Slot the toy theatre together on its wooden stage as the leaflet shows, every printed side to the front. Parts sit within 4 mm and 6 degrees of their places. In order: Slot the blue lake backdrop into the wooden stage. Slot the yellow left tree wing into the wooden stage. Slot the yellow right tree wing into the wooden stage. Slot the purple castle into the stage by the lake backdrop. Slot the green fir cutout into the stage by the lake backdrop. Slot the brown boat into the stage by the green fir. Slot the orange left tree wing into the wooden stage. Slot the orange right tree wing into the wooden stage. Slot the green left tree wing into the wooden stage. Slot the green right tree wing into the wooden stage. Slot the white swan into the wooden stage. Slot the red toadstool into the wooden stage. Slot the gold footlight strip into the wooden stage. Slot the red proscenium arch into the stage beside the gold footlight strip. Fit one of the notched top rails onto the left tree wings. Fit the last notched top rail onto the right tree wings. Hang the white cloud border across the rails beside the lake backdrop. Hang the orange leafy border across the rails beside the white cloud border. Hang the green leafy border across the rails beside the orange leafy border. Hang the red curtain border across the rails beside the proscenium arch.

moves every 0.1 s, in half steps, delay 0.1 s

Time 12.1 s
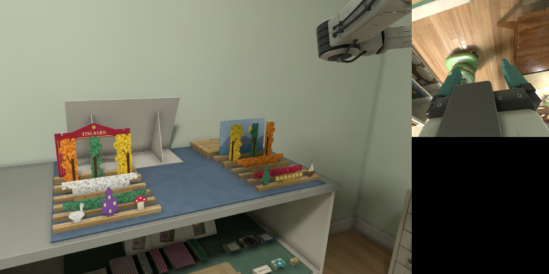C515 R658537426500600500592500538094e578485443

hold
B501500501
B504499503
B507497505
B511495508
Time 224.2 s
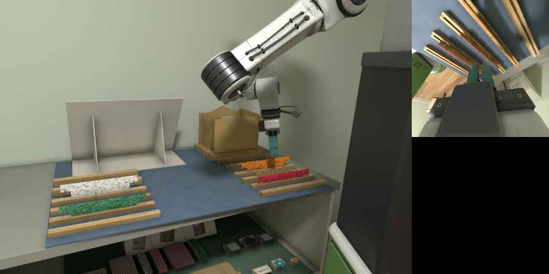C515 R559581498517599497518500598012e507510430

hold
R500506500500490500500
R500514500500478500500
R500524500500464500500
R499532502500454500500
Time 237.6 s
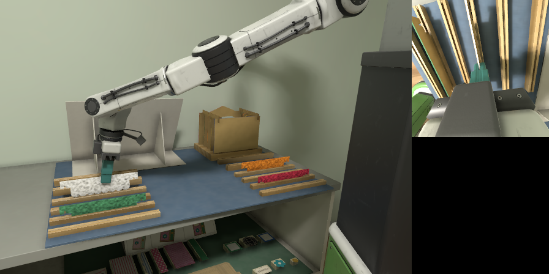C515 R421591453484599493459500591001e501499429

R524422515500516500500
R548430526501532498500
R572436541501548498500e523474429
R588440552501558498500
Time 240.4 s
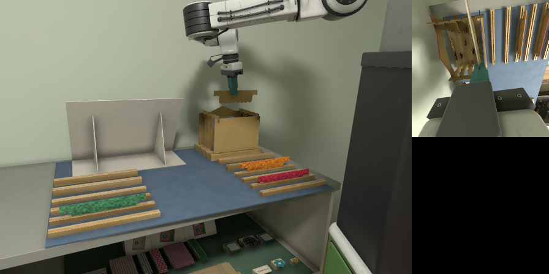C515 R526537558515599507545500411001e491474476

R500554500
R501538498
R500522500
R500510500e501500503
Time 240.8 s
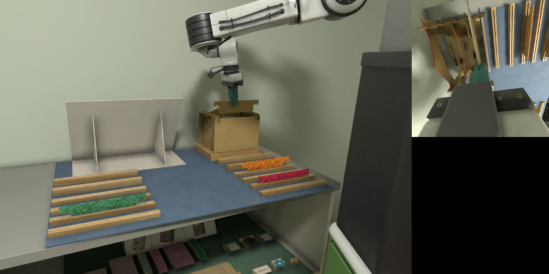C515 R526548559516599507542500409001e493481477

R500504500e499494502
hold
hold
hold
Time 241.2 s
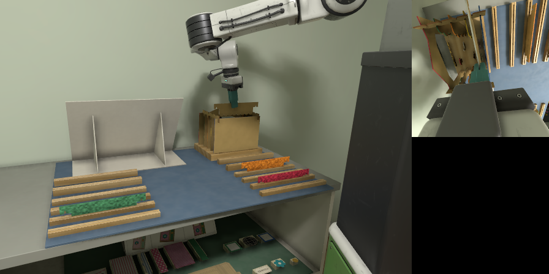C515 R526550559515599507542500409001e493481477

hold
R501512498500502500500
R501524498
R501528498
R500524500
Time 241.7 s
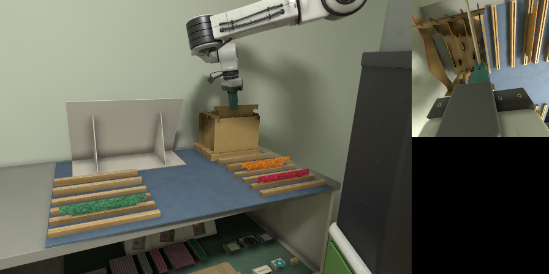C515 R526553559516599507542500409001e493482477

R500522500
R500522500
R501524498
R501524498
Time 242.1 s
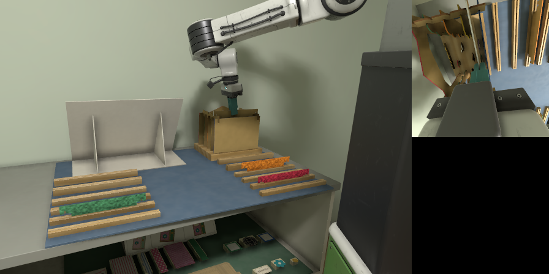C515 R526558559516599507542500409001e494485477

R500514500
hold
hold
hold
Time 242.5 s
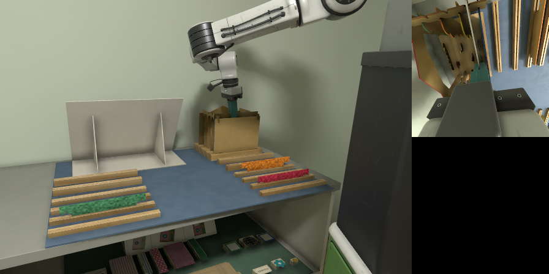C515 R526560559516599507541500409001e495487477

R500502500500500500510
R500502500500500500507
hold
hold
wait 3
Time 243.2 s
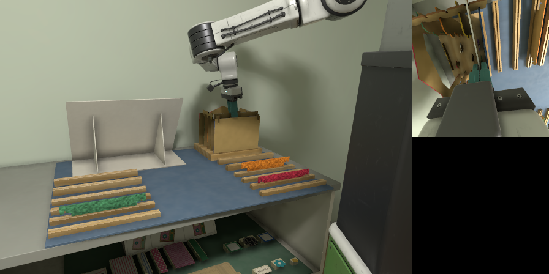C515 R526561559516599507541500409006e495487477

hold
hold
hold
R500480500
R501458498
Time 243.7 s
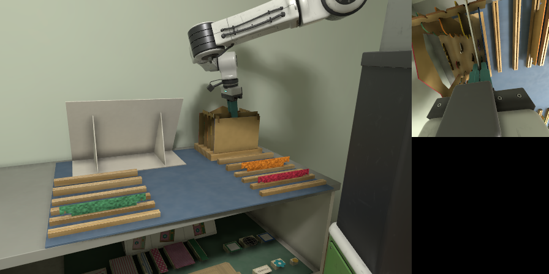C515 R526561559516599507542500409006e495487477

R502446496e488466497
R505448489
R518470469498500504500
R534496443498500505500
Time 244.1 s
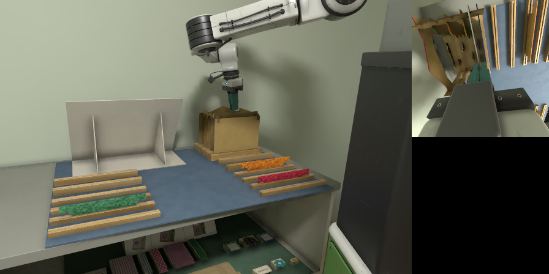C515 R527550557515599507542500409006e492481475

R546520422498500505500
R554536408496500505500e496512455
R558544403495500506500
R559546401497502507500
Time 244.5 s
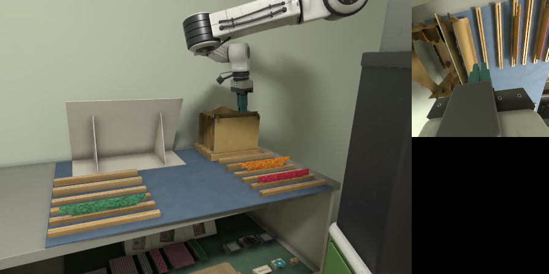C515 R536554543511599506542500409006e491482467

R559548401497500507500
R556548403495500506500
R556548403495500506500
R557546405495500506500
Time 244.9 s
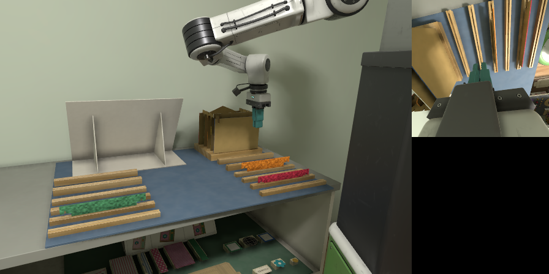C515 R548564522506600503541501409006e492488459

R552542412497500507500
R545538424498500505500
R532526447497500503500
R520516470
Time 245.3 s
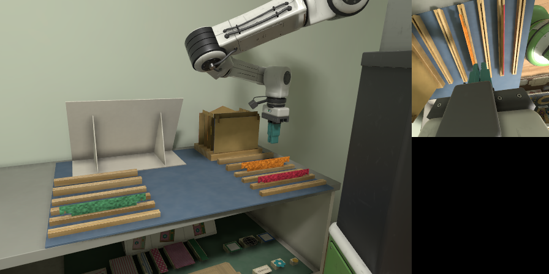C515 R560574502501600501542501409006e495496453

R508510486
R502506495499500502500
hold
hold
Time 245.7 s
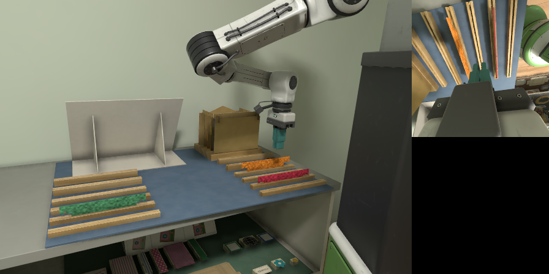C515 R562576499500600500542500409006e496497453

hold
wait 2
R494514515500500500506
R485530533
R477548551500502500500
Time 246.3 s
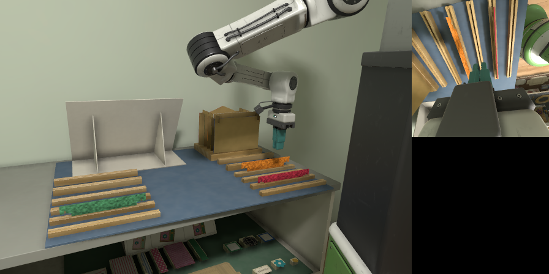C515 R561577500500600500542500409006e496498454

R473558560
R478560549
R487554529
R492548512
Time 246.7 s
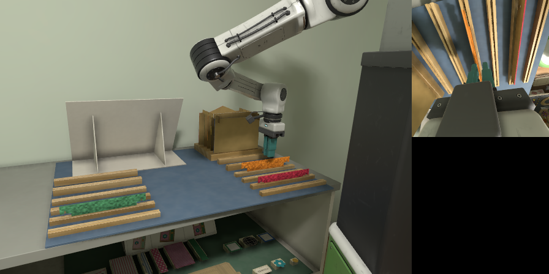C515 R556589511500600500541500409012e498501460

R498540504
R500524500
hold
hold
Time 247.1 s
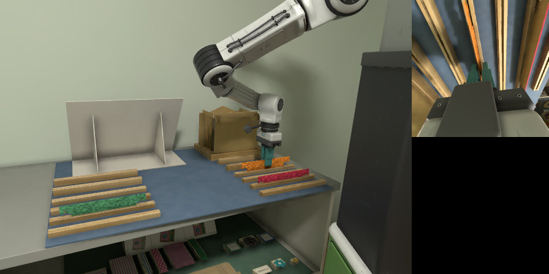C515 R555597513500600500541500409012e500505461

hold
R500500500500500500488
hold
hold
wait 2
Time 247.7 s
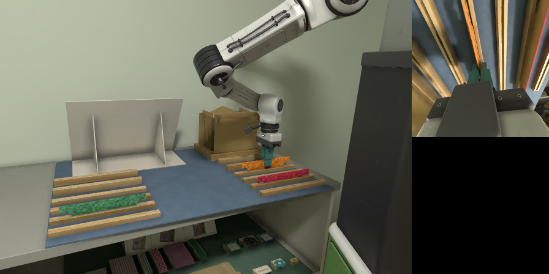C515 R555597513500600500541500409002e500505461

hold
hold
hold
R500478500
R500452500
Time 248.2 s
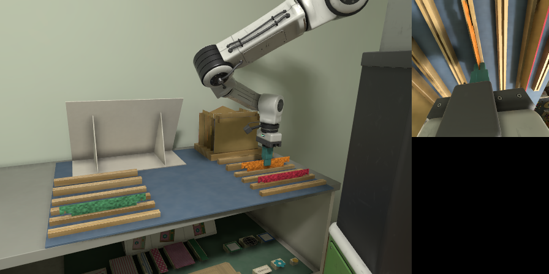C515 R555597513500600500541500409001e500505461

R500420500e481466494
R499398502500498500500e478458495
R497388507500486500500
R490390517500470500500
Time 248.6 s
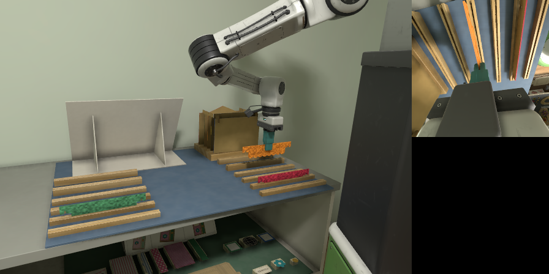C515 R555579513500600500542500409001e496498460

R484404530500452500500
R478418539500436500500
R476432544498428499500
R476442544500428500500
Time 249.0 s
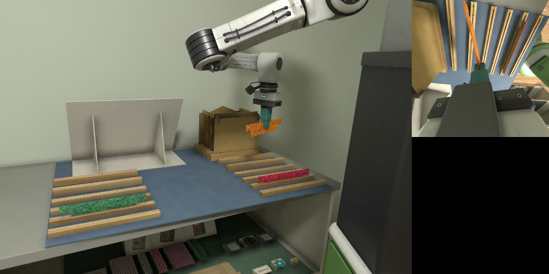C515 R552559520500600500573500431001e494494460

R478450545500428500500
R476454544500426500500
R476458544500428500500
R476462544500428500500e497484531
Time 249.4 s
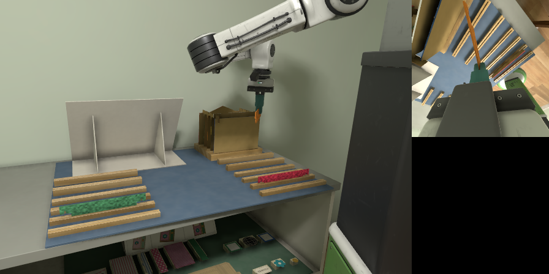C515 R547549529500600500598500478001e496496464

R476464544500428500500e491466535
R476466544500428500500e494472534
R476466544500428500500e494466534
R477468542500428500500e495468531
